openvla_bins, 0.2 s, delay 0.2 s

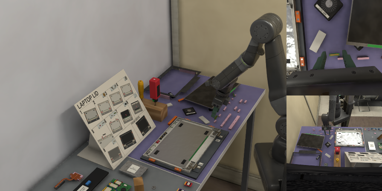R 373 87 1951, -16 78 61, 48 -48 73, 45. Base. Camera 1142, -7 -85 -52

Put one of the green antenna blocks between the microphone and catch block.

128 131 129 128 128 128 105 128 128 128
